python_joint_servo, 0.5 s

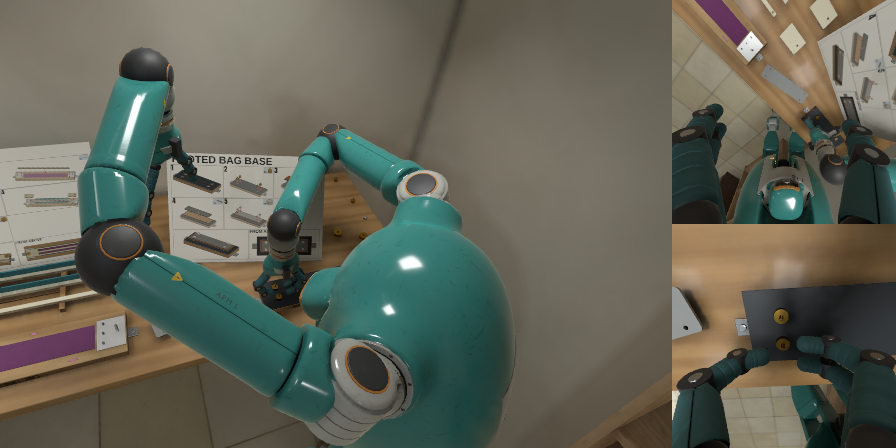R joints 83 53 -83 132 -106 80 53, 307 -114 843, 0 0 -100, -71 -70 0, 25, tips 0 -22 130, 12 21 131, -12 21 131. L joints 120 37 -66 71 -73 109 -25, 486 25 1181, 0 0 -100, 0 -100 0, 126, tips 0 75 145, 12 -74 147, -12 -74 147. Torso joints 468. Base. Camera 23 502 1700, 20 -72 -66, -92 -37 14
right.servo_j([1.450, 0.933, -1.455, 2.298, -1.854, 1.395, 0.918])
right.gripper.move(0.025)
right.move_thumb(0.000, -0.022, 0.130)
right.move_index(0.012, 0.021, 0.131)
right.move_middle(-0.012, 0.021, 0.131)
left.servo_j([2.091, 0.644, -1.150, 1.232, -1.281, 1.896, -0.445])
left.gripper.move(0.126)
left.move_thumb(0.000, 0.075, 0.145)
left.move_index(0.012, -0.074, 0.147)
left.move_middle(-0.012, -0.074, 0.147)
torso.move(0.468)
base.move(0.000, 0.000, 0.000)

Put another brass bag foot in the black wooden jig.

right.servo_j([1.524, 1.255, -1.298, 2.420, -1.591, 1.430, 1.018])
right.gripper.move(0.026)
right.move_index(0.012, 0.020, 0.131)
left.servo_j([2.090, 0.644, -1.150, 1.232, -1.281, 1.896, -0.445])
